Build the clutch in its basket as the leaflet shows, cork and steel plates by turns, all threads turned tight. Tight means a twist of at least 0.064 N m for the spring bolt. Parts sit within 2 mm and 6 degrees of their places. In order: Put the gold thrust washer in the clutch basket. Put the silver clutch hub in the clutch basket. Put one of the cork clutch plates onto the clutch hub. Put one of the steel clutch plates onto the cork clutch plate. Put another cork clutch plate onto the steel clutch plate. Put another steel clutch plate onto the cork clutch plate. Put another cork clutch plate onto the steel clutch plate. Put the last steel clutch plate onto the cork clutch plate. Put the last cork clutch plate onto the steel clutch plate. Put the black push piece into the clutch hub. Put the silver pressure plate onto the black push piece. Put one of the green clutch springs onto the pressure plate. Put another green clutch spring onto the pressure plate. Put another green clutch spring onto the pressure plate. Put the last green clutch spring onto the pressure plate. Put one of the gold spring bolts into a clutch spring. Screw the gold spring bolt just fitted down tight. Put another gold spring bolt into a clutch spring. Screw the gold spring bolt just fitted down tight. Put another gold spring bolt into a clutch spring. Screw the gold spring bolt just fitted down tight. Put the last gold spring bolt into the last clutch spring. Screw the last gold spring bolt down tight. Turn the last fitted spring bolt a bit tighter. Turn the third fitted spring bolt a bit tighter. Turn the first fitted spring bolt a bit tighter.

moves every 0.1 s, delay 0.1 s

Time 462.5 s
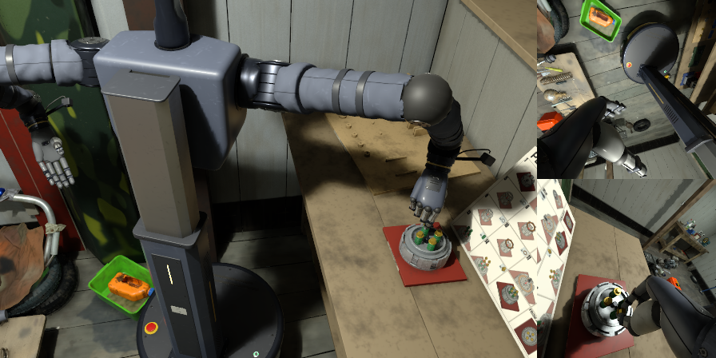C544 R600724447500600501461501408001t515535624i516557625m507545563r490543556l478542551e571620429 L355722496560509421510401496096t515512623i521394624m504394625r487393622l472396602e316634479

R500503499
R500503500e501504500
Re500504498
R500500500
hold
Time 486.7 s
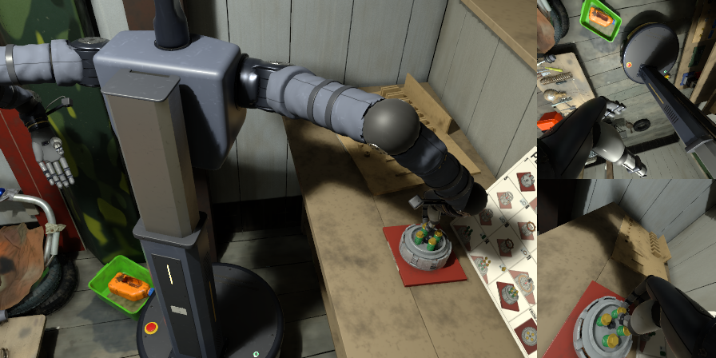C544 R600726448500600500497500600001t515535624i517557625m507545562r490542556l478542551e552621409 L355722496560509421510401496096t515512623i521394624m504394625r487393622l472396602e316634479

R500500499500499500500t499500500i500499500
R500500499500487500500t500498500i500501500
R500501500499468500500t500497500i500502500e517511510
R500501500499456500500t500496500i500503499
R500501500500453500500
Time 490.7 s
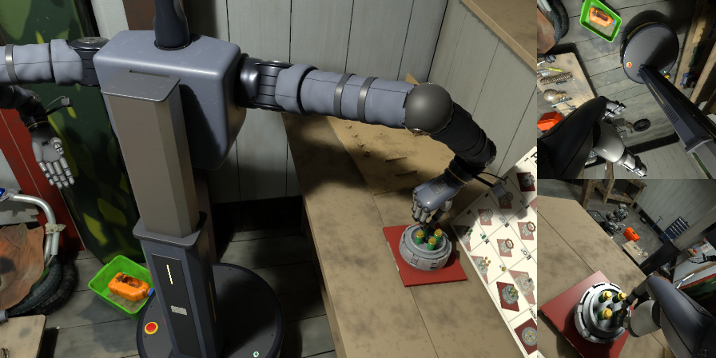C544 R600726447501600500404501472001t515534624i516557625m507544571r490540563l479539557e573626429 L355722496560509421510401496096t515512623i521394624m504394625r487393622l472396602e316634479

R500500501501553500500t501509497i502489496m500500497r500500497l500500498
R501500501500553500500t501507498i501491497m500500497r500500497l500500498e484499480
R501500501500554500500t501508498m500500497l500501498
R501500500501554499500i501490497m500500497r500501498l500501498
R502500500501553499500t501508498m500500497e472493473
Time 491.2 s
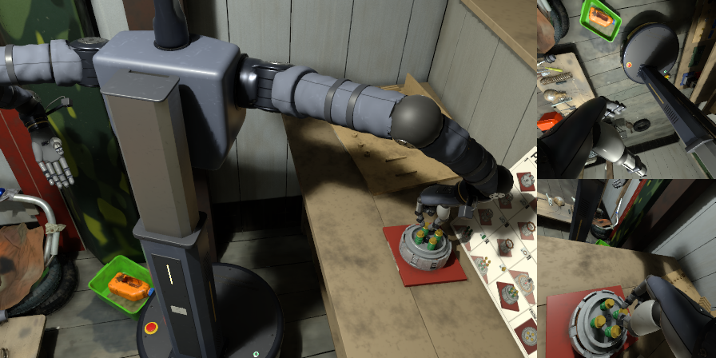C544 R600726447500600499427501568001t515535624i516557625m507544566r490540559l479540553e566626420 L355722496560509421510401496096t515512623i521394624m504394625r487393622l472396602e316634479

R502500500501553499500i501489496m500500497r500501498l500501499
R502501499500550499500
R502501499500531499500
Rm500501499r499502499l500501499
hold
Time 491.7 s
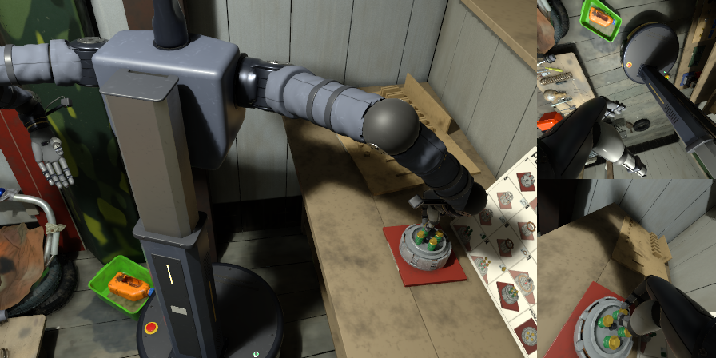C544 R600726448500600500497500600001t516535624i516556625m507544563r490541557l478541552e553621409 L355722496560509421510401496096t515512623i521394624m504394625r487393622l472396602e316634479

hold
Rt500506498i501492497
R501501498500494500500t500502499i501497499
R501501499499477500500t500499500i500501500r500499500
R501501499499460499500t500497500i500502500e521511514
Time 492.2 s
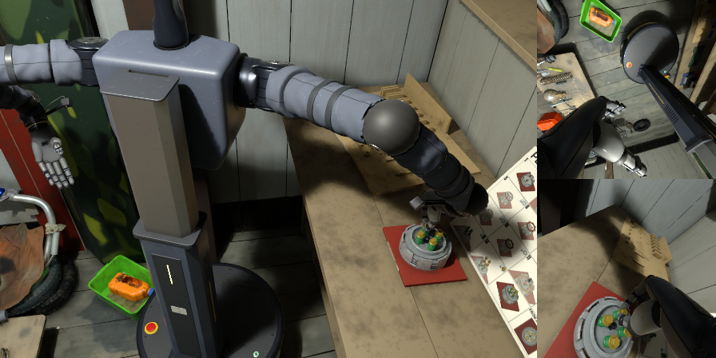C544 R600726448500600500483500599002t516534624i516558626m507545562r490543556l478542551e555622411 L355722496560509421510401496096t515512623i521394624m504394625r487393622l472396602e316634479

R501501499500452499500t499496500i499502499
R500501500500450500500i499502499
R499501500499450500500t500499500
R499500500499450500500e521506522
R499500499499450500500
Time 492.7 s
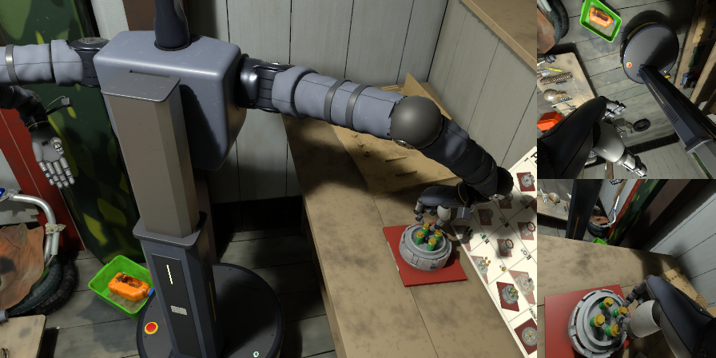C544 R600726447501600500412501547008t516531624i515562625m507545562r490542556l478542551e567627422 L355722496560509421510401496096t515512623i521394624m504394625r487393622l472396602e316634479

R500500499500451500500i500501500m500499501r500500501l500499501
R500500500500451501500m500500502
R499500500499451500500m500498503r500499504l501498502e508499511
R499500500499451500500t500499501i500501501m500499507l501498503
R500500500499452500500t499499501m500500505l501499505
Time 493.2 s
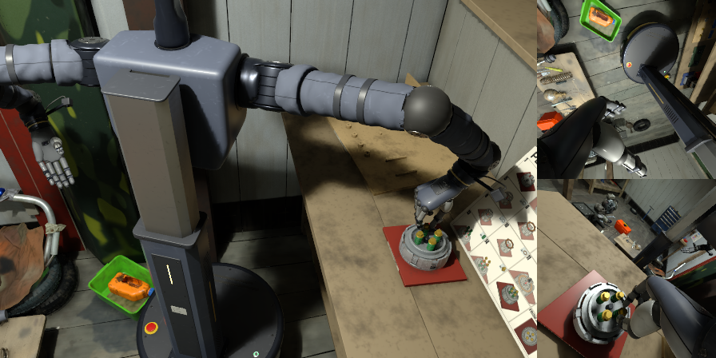C544 R600726447500600501410501456008t516530624i515563625m507543566r490541559l478540553e573626429 L355722496560509421510401497096t515512623i521394624m504394625r487393622l472396602e316634479

R500500500499452500500m500500503r500500505e500493503
R500500500500452500500m500500502l501499503
R500500500500452500500r500500504l500500502e495490497
R500499500500453499500m499501503l500500502
R500499500500453499500m499500502r500500502
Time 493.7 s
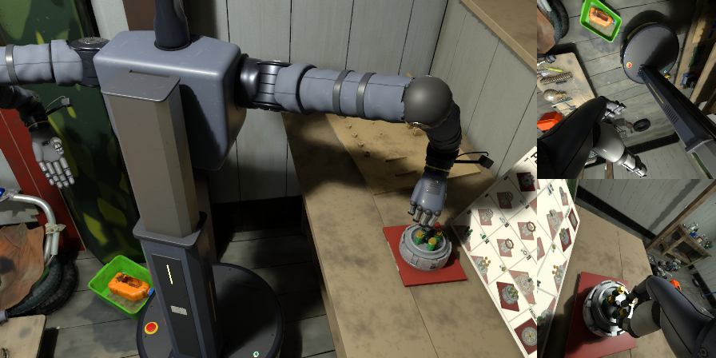C544 R600726447500600501481501402009t515530625i516563626m507544571r490541565l479539559e571621429 L355722496560509421510401496096t515512623i521394624m504394625r487393622l472396602e316634479

R500500500500456500500m500500502e492486495
R500500501500473500500m500500502
Rm500500502
hold
R501500499499500500500
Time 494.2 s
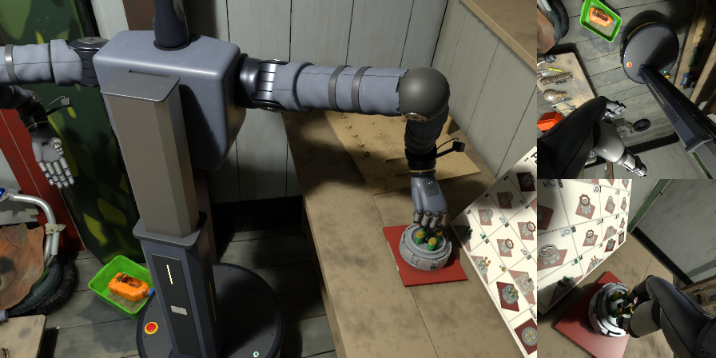C544 R600726447499600501524501403009t515530625i516563626m506543574r490541566l479539559e569617428 L355722496560509421510401496096t515512623i521394624m504394625r487393622l472396602e316634479

hold
R500500500500501499500t500505500i500495500
R500500500500507499500t500506500i500494500
R500501500500514500500t500506500i501493500
R500501500500523500500t500501499i501493499
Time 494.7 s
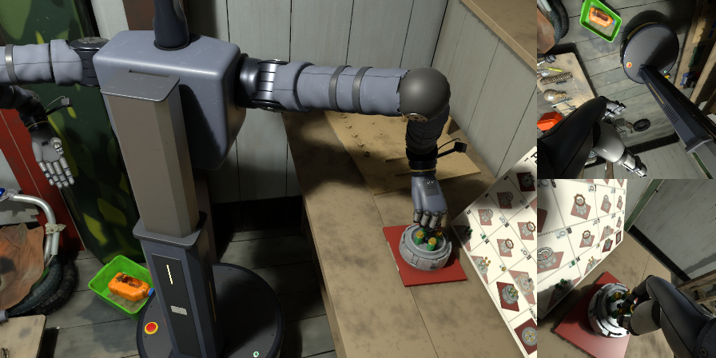C544 R600726447500600500513500401004t515532625i516559626m506543574r490541566l479539559e570618428 L355722496560509421510401496096t515512623i521394624m504394625r487393622l472396602e316634479

R500501500500528500500t501506498i501495498e504511500
R500501500501519501500t502510497i501492497m500500498r500500498l500500499
R500501500501511501500t502511497m500500497r500500497l501500497
R500500500500522500500m500500497r500500497
R500501500500539500500m500500497r500500497l501500497
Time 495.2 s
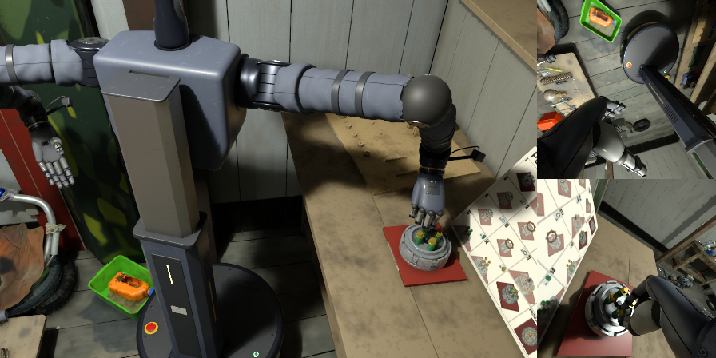C544 R600726447500600501472501404001t514534624i516557625m506544572r490540563l479539557e571622429 L355722496560509421510401496096t515512623i521394624m504394625r487393622l472396602e316634479

R500501500500547500500t502511497i501492497m500500497r500500497
R500501500500548500500t503512497i502490497m500500497r500500497l500500498e503511500
R500501500500547500500
R500501500501547500500t504513496i502489496m500500497r500501497l500501498
R501501499501548500500e497506493
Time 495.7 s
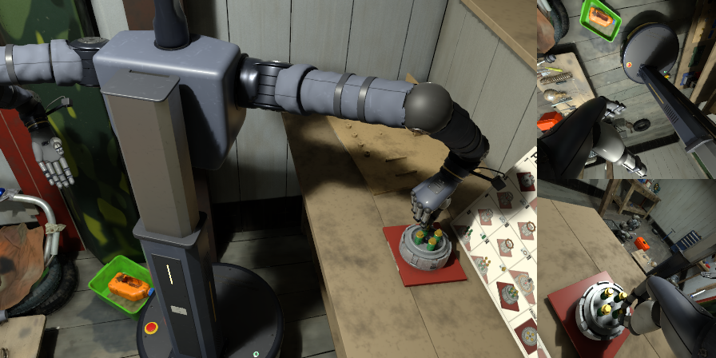C544 R600726447501600500407501464001t514534624i517556626m506544567r490541559l479540554e573626429 L355722496560509421510401496096t515512623i521394624m504394625r487393622l472396602e316634479

R501501499500548500500m500500497r500501498l500501498
R501501499500548500500
R501501499501548500500m500501497r500501498l500501499e486500482
R501501499501548499500
R501501499500548499500
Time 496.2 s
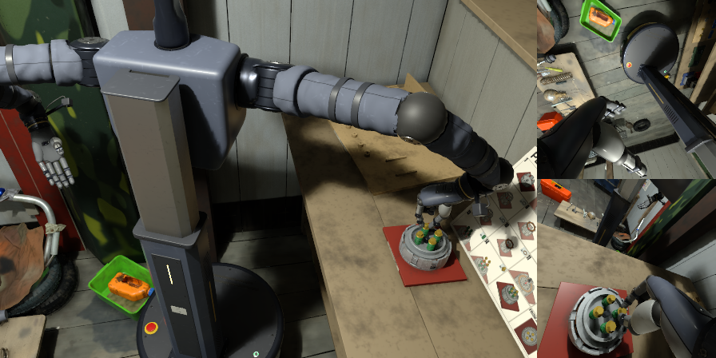C544 R600726448500600500415500553001t514535624i517557626m506545563r490542557l478541552e567627421 L355722496560509421510401496096t515512623i521394624m504394625r487393622l472396602e316634479

R501501499500548500500e476495476
R501501499500548500500t504511497r499501499l500501499
R501500498500548499500
R500500498500545499500
R500501498500528499500
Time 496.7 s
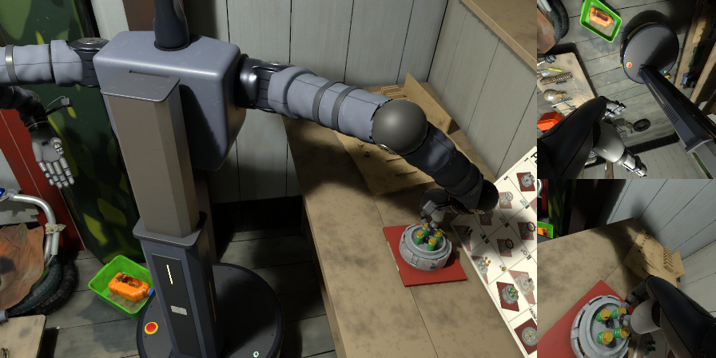C544 R600726448499600500481500598001t515535624i517557626m506545563r490543556l478542551e557623412 L355722496560509421510401496096t515512623i521394624m504394625r487393622l472396602e316634479

hold
hold
Rt502509497i500491497
R500500499500495500500t501503499i500497499
R500501499499478499500t500499500i501501500e511507506
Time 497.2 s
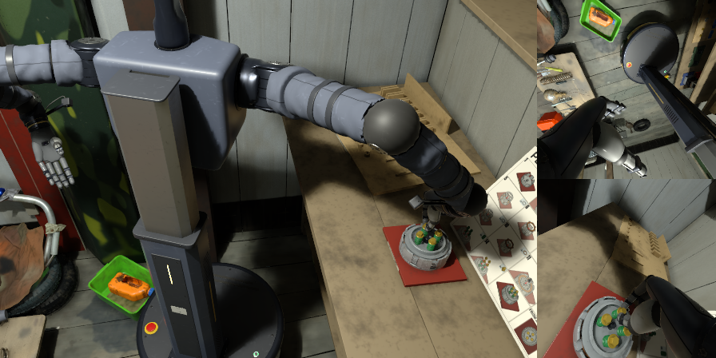C544 R600726448500600500494500600001t516535624i516558626m506545563r490543556l478542551e553621410 L355722496560509421510401496096t515512623i521394624m504394625r487393622l472396602e316634479

R500501499499460499500t500498500i501502500
R500501499500453500500t499496500i500502500
R500501500500452501500t500495500i500503499
R500501500499452500500t500497500i499503499m500499505r500498504l501498503e523508522
R499500500499452500500t500499500i499503499m500499504r500499504l501497505
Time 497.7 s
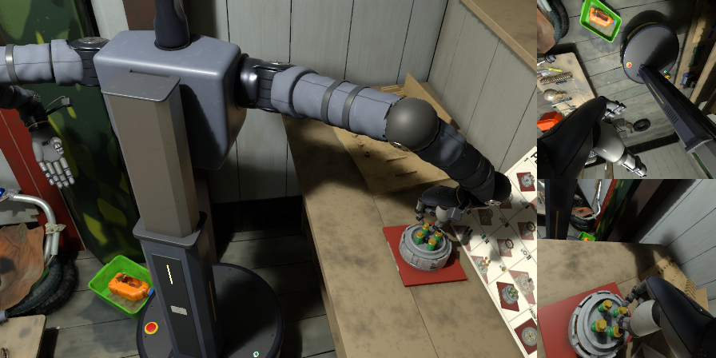C544 R600726447501600500427500568008t516530624i516562625m506545563r490543556l478542551e563626417 L355722496560509421510401496096t515512623i521394624m504394625r487393622l472396602e316634479

R499500499499452500500t499499500i499501500m500499507r500498507l501498506
R500500500499452500500m500500505
R500500501499452500500m500501504r500500503l500500504e510500514
R500500500500452500500m500500502r500500502l500500502
R500500500500452500500m500500502r500500502l500500502
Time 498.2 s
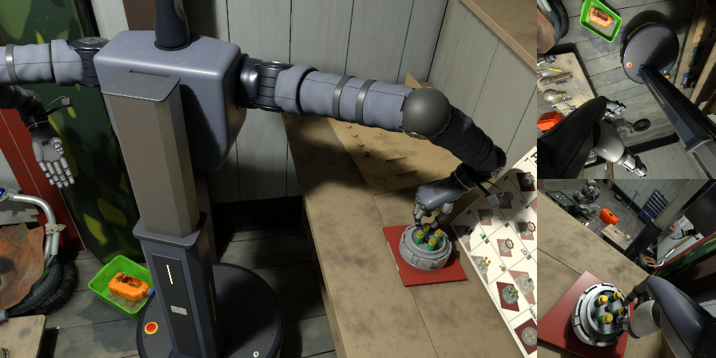C544 R600726447501600501402501482009t515530624i515564625m506544571r490541564l478539558e572627427 L355722496560509421510401496096t515512623i521394624m504394625r487393622l472396602e316634479

R499500500499452500500m500500502e502497504
R499500501499453500500m500500502r500500501
R500500500500453500500r500500501
R501500499500453500500
R501500500500453499500e494488496
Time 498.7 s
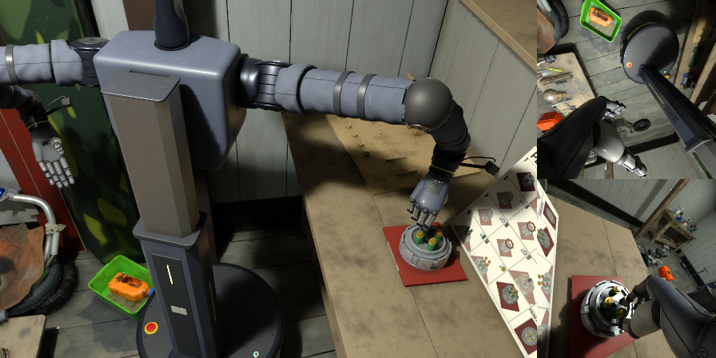C544 R600726447500600501463501407009t515530624i515564625m507543574r490540566l478539560e572622430 L355722496560509421510401496096t515512623i521394624m504394625r487393622l472396602e316634479

R500500500500452499500
R500500500499456500500
R499499500499473500500
hold
hold
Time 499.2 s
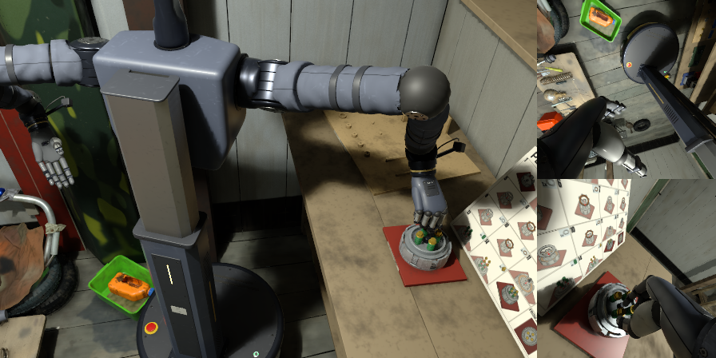C544 R600726447499600500524500403009t515530624i515564625m507543574r490540566l478539560e569616428 L355722496560509421510401496096t515512623i521394624m504394625r487393622l472396602e316634479

R501501500
Rt500504500i500497500
Rt500505500i500496500
R501500500i500496500e499502497
R501501500500499500500t500499500i500495500
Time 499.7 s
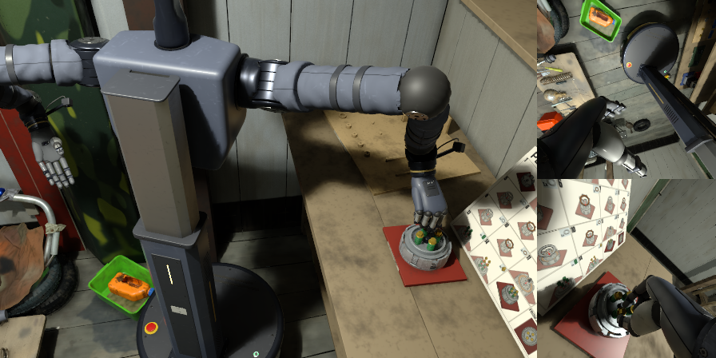C544 R600726447499600500523500403005t515532625i515561625m507543574r490540566l478539560e569616428 L355722496560509421510401496096t515512623i521394624m504394625r487393622l472396602e316634479

Rt500499500i500495500
Rt500502500i500499500
R500500500500503500500t501508498i501497498m500500499r500500499l501500499
R500501500500520500500t501510497i501495497m500500497r500500497l501500498
R500501500500539500500i501495498l501500497
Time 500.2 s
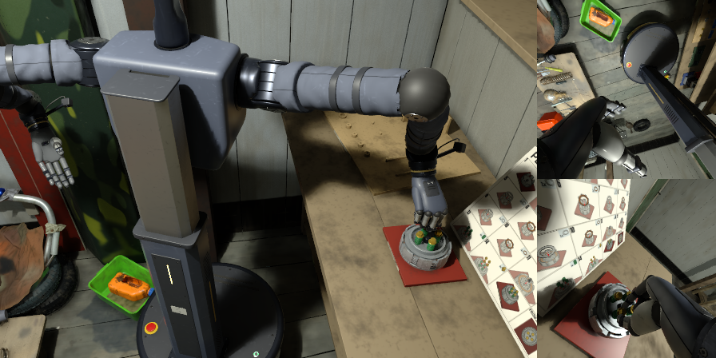C544 R600726447500600500518500402003t515533625i516557625m507544573r490540565l479539559e569617428 L355722496560509421510401496096t515512623i521394624m504394625r487393622l472396602e316634479

R501501500500547500500m500500497r500500497e507517502
R501501499500549500500t503509498i501494499m500500497r500500497l500500498
R500500499500549500500t504509498i501493498m500500497l500500498
R500501500500549500500t504511497i501492497m500500497r500500497l500500498
R500501500500549500500t504512496i501491497m500500497l501501498e501508499
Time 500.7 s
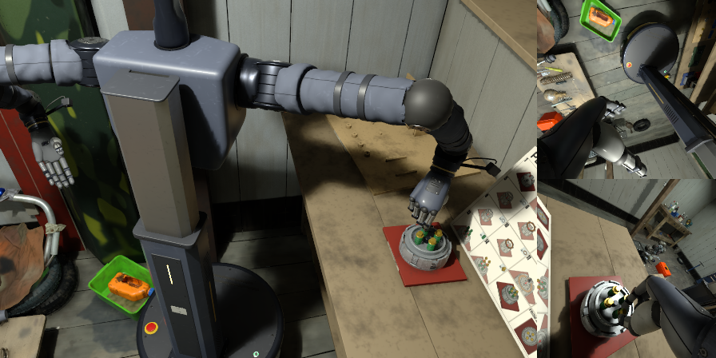C544 R600726447501600500428500431001t513534624i516557625m507544568r490540560l479540555e573625430 L355722496560509421510401496096t515512623i521394624m504394625r487393622l472396602e316634479

R501501500501549500500m500500497r500501497l501501498
R501501499501549500500
R501501499500549500500t504511497m500500497r500501498l500501498e494506489
R501501500500549500500
R501501499501549500500
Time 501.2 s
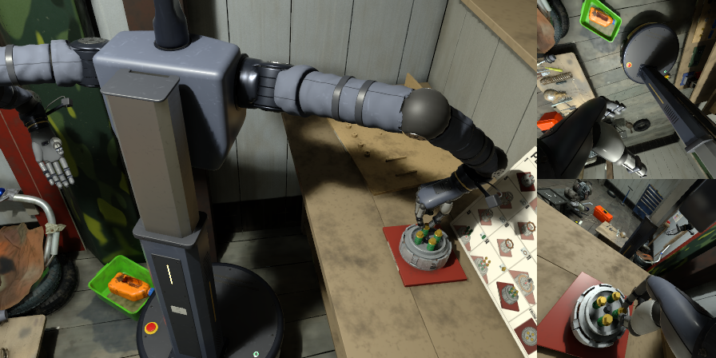C544 R600726448500600500401500517001t514535624i516557625m507544564r490541557l479541552e571628426 L355722496560509421510401496096t515512623i521394624m504394625r487393622l472396602e316634479

R501501499500549499500m500501499r500501499l500501499
R501501499500549499500e479496476
R501501499501549500500
R501501499501549500500
R501501499500549499500
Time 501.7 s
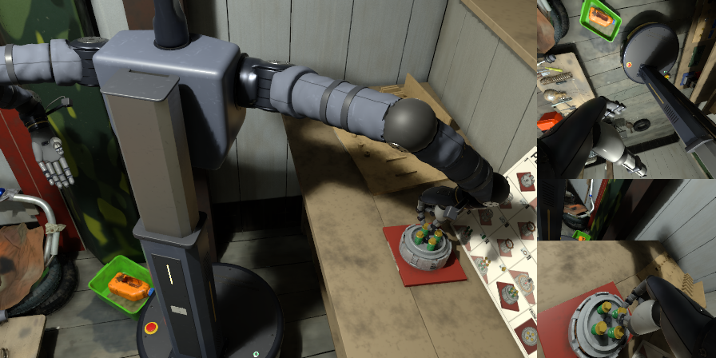C544 R600726448500600500454500589001t515535624i516557625m507545563r490542556l478542551e560625414 L355722496560509421510401496096t515512623i521394624m504394625r487393622l472396602e316634479

R501501498500546499500e472489480
R501501498500529500500
hold
hold
Rt501508498i501492498r500501500
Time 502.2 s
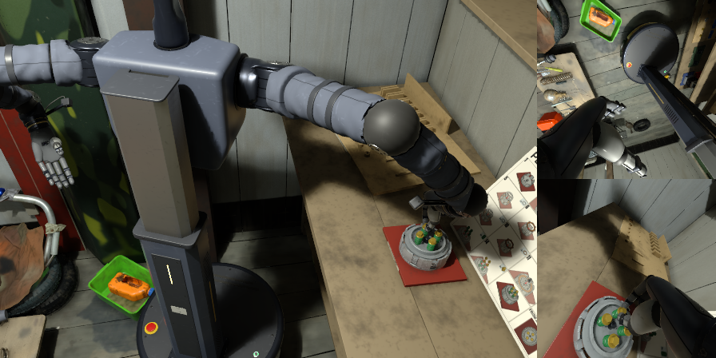C544 R600726448500600500497500600001t516535624i516557625m507545563r490542556l478542551e553621409 L355722496560509421510401496096t515512623i521394624m504394625r487393622l472396602e316634479

R500501499500496499500t500503499i500497499
R500501499500478499500t500499500i500501500r500499500
R501501499499460500500t500498500i500502500r500499500e522513514
R501501500499453500500t500496500i500502500
R500501500499452500500i500502500
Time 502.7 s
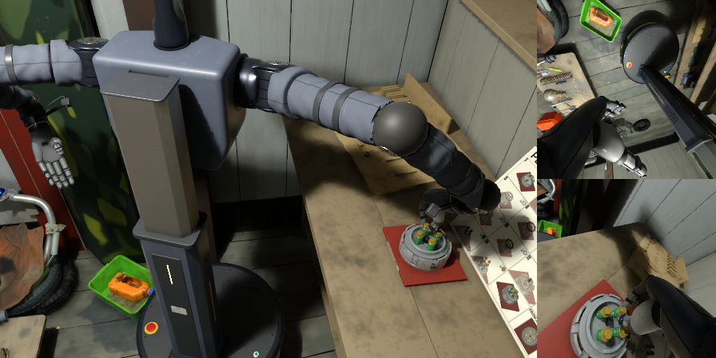C544 R600726448501600500449501586005t516533624i516561626m507545563r490542556l478542551e560625414 L355722496560509421510401496096t515512623i521394624m504394625r487393622l472396602e316634479

R499501499499452500500i500501499
R499500500500453501500
R500500500499453501500e518506520
R500501500499452500500i500501500m500500502r500500501l500499501
R500500500500452500500t500499500r500498503l500500503
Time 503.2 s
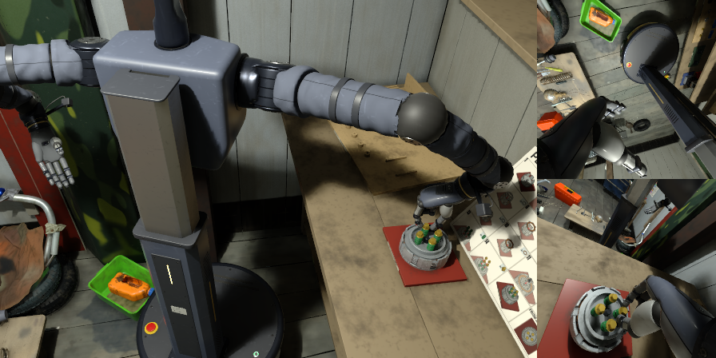C544 R600726447501600500401501510007t516531624i516562625m507545563r490542557l478542551e571628426 L355722496560509421510401496096t515512623i521394624m504394625r487393622l472396602e316634479

R499500500500452500500m500499507r500499506l500498505
R500500501499452500500l500499503e504496508
R500500501499453500500m499500504r500499503l501498503
R500500500500453500500m499501503r500500502l501499503
R500500500500453500500m500500502r500500502l501499503e497493498
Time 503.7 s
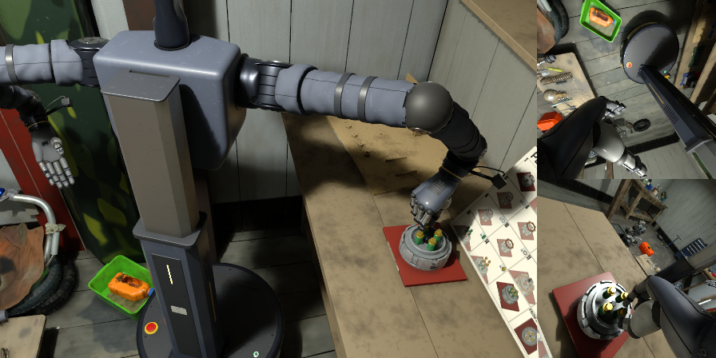C544 R600726447500600501432501427008t515530624i516563625m506544570r491540563l479539557e573624430 L355722496560509421510401496096t515512623i521394624m504394625r487393622l472396602e316634479

R500500500500452499500i499501501m500500502r500500502l500500502
R500500500500452499500m500500502r500500502
R500499499499453500500m500500502l500500501
R501499500500456500500e491486494
R500500501500473499500m500500501
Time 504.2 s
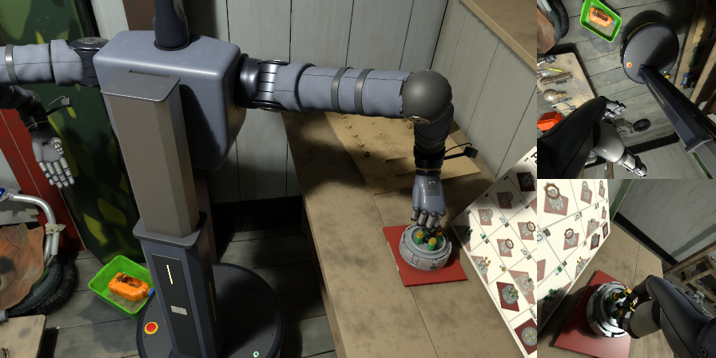C544 R600726447499600501516501401009t515530624i515564626m506544573r491540566l479539559e569618428 L355722496560509421510401496096t515512623i521394624m504394625r487393622l472396602e316634479

R500500500500492499500
hold
hold
hold
R500500500500500500500
